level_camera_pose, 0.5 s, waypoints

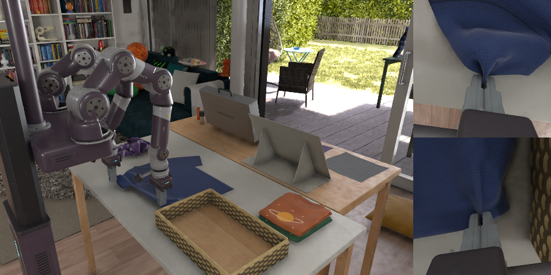R -183 757 1166, 0 100 0, 63 0 -77, 4. L -431 755 1353, -1 100 0, 63 0 -78, 4. Base. Camera 1602, 0 38 93, 100 0 0
R454689542500600500563500423004 L392689588499600500563500422004 B500500500

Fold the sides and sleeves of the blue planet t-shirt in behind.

R451692539500600500563500423000 L387693584499600499563500422000
